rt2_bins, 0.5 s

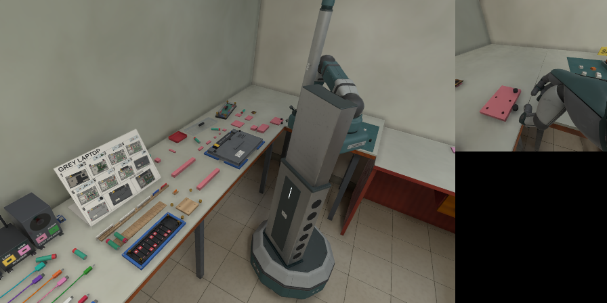R 216 584 852, -33 55 -77, 86 52 0, 13, tips 17 27 107, 17 67 108, 6 44 74. Base. Camera -917 -735 1737, 36 73 -58, 91 -41 5

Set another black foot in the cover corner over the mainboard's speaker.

0 112 152 104 127 128 137 219 128 128 128 128 128 128 128 128 128 128 128 128
